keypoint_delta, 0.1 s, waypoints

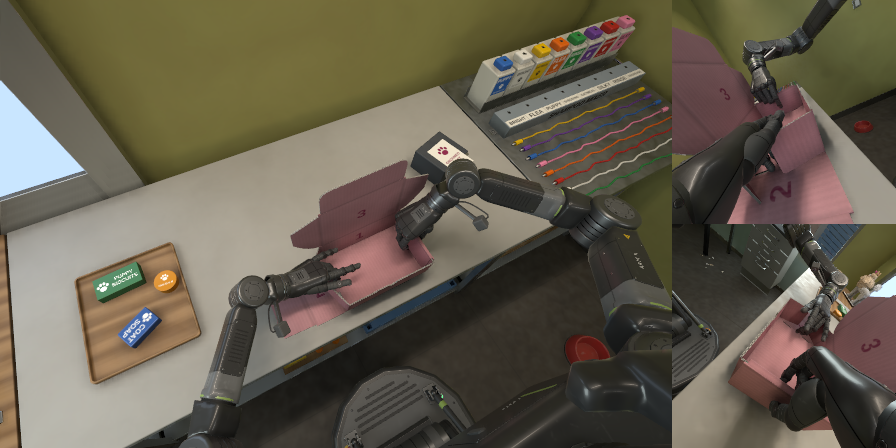R 221 801 403, 3 100 1, -88 3 -47, 12, tips 17 25 124, 19 59 123, 6 46 65, -11 42 57, -22 42 51. L 19 845 291, 47 88 7, -72 43 -54, 0, tips 55 -103 75, 26 -141 100, 5 -65 127, -13 -61 121, -40 -122 86. Base. Camera 859, 3 87 49, 100 -4 0

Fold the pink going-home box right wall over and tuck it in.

R493508499483502492505500504t502525492i500499500m500497492r500500500l501499500 L498505498499501499499502499t500500501i500500500m500515494r500500500l500500500 B500500500
